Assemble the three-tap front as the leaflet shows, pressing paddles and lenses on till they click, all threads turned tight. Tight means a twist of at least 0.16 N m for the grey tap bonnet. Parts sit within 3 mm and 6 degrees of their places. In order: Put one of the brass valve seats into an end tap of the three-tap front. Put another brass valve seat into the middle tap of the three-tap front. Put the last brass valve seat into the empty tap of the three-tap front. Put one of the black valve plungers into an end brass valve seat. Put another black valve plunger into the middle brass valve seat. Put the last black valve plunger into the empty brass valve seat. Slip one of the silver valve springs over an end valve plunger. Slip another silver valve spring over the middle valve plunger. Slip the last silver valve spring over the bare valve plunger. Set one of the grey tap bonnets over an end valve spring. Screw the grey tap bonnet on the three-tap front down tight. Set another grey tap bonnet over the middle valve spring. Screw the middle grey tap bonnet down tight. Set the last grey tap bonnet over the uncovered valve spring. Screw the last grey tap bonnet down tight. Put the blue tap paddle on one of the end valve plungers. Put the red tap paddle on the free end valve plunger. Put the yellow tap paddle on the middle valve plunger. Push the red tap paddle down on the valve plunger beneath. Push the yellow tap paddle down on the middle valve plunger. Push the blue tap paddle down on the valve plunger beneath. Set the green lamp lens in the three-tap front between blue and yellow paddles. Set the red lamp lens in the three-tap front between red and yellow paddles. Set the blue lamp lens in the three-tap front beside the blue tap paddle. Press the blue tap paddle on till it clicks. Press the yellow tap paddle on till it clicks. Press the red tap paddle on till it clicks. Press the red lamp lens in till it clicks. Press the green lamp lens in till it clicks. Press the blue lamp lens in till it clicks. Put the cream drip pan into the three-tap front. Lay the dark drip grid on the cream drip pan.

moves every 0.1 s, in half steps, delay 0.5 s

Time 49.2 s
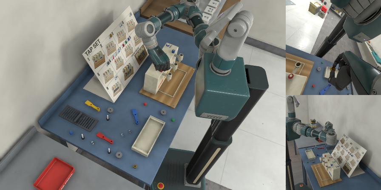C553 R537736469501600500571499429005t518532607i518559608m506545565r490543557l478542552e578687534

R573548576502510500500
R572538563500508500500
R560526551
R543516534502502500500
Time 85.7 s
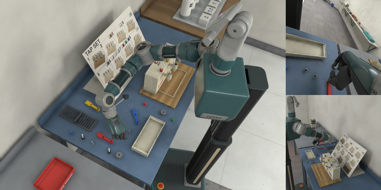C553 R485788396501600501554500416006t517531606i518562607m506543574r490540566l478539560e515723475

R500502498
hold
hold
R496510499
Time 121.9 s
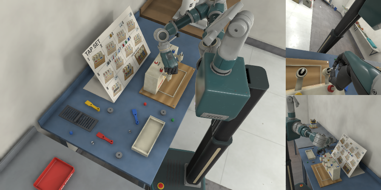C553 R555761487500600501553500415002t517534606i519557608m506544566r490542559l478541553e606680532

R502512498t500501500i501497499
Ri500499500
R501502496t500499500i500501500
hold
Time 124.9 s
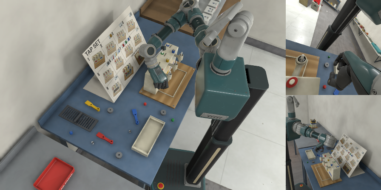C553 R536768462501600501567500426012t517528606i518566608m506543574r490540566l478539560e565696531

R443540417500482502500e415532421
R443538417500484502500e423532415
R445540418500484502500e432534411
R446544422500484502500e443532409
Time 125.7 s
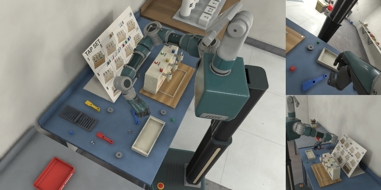C553 R511786428501600501584500446012t517528606i518566608m506543574r490540566l478539560e525714500

R499516496
hold
hold
hold
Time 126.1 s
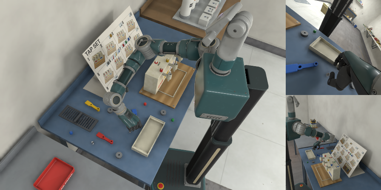C553 R502795416501600501588500453012t517528606i518566608m506543574r490540566l478539560e518718488

hold
R500514498
R500530498500498500500
R500540498
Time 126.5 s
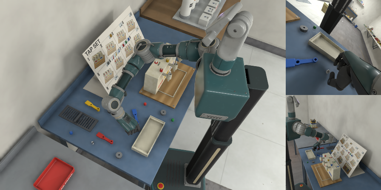C553 R501799415500600501588500453012t517528606i518566608m506543574r490540566l478539560e518721485

R500538498
R502530498
R502518498
R502508498
hold
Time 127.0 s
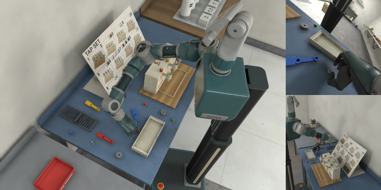C553 R501803415500600501589500454012t517528606i518566608m506543574r490540566l478539560e518722484

hold
Rt500505500i500495500
hold
Ri500495500
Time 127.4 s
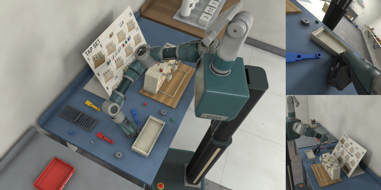C553 R501809415500600501589500454012t517528606i518566608m506543574r490540566l478539560e519726481

Ri501495500
Rt500501500i501495500
Rt500502500i501495500
Rt500499500i500499500
Rt500501499i500498499m500500499r500500498l501500499
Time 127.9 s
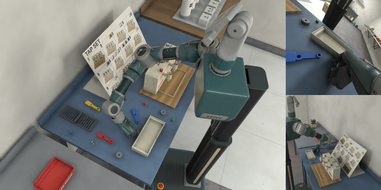C553 R501809415500600501589500454005t517532606i518562608m506543574r490540566l478539560e519726481

Ri500498498m500500497r500500497l501500497
Rt501504498i501497498r500500497
Rt501503499m500500497r500500497l501500497
Ri500497499m500500497r500500497
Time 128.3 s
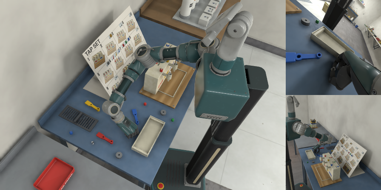C553 R501809415500600501589500454003t517533606i519558608m506543574r490540566l478539560e519726481

Rm500500497l500501498
Rt500502499m500500497r500501498
hold
Rr500501498l500501499
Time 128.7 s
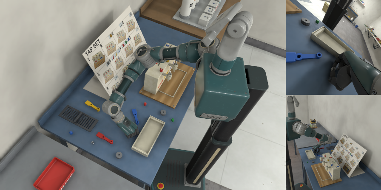C553 R501809415500600501589500454002t518534606i519557608m506544571r490540563l479539557e519726481

hold
hold
R505490503
R510478509
R521464525500504500500e507474543
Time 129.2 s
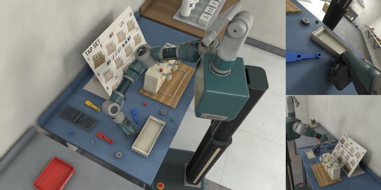C553 R501809415500600501589500454001t518534606i518557608m506544567r490541560l478540554e519726481

R531452542500506500500
R540444558500508500500
R547440566500510500500
R550438569500512500500
R552440569500512498500
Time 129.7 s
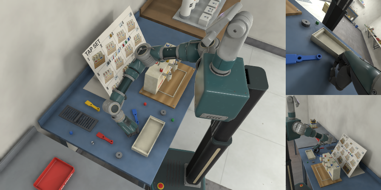C553 R502806416500600500589500454001t518534606i518557608m506544567r490541559l478541554e520723486

R552442571500512498500e564454580
R553442574500514498500e571450576
R553444574500514498500
R553444574500514498500
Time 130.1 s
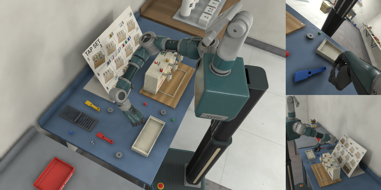C553 R510795427499600500586501449001t518534606i518557608m506544567r490541559l478541554e526717499

R553444572502514498500
R553444572502514500500
R553444572500514500500
R553444574500514498500
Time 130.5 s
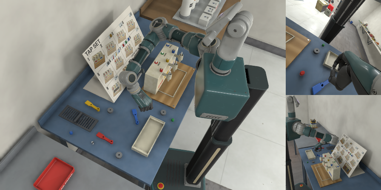C553 R521783443500600500581500441001t518534606i518557608m506544567r490541559l478541554e540708517

R553444574500514498500
R553444574500514498500
R555448574500514498500
R555450576500512500500
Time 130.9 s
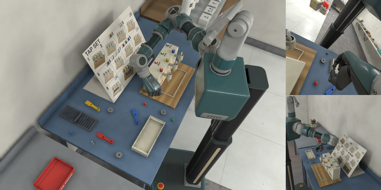C553 R533769461499600500573501432001t518534606i518557608m506544567r490541559l478541554e567695532

R556454578500512500500
R556460578502512498500e606474475
R558474581502512498500e597480469
R558490579500512498500e583484468
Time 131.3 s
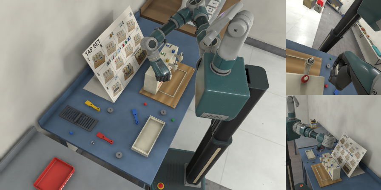C553 R543759475500600500567500426001t518534606i518557608m506544567r490541559l478541554e586688535

R549518566500510498500
R531542544
R516546522502502498500
R505534507
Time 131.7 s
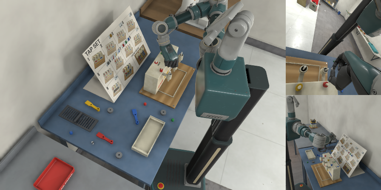C553 R556748494500600500559500419001t518534606i518557608m506544567r490541559l478541554e616679529

R500516498
hold
hold
hold
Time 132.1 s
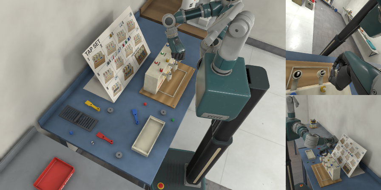C553 R565752506500600500554500416001t518534606i518557608m506544567r490541559l478541554e623677526

hold
Rt499501500i501496498r500501500
R498500498
R497500497
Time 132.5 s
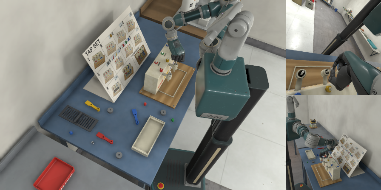C553 R566756507501600500554500416001t518534606i518557608m506544567r490541559l478541554e622677526

hold
hold
hold
R500502498
R502506498
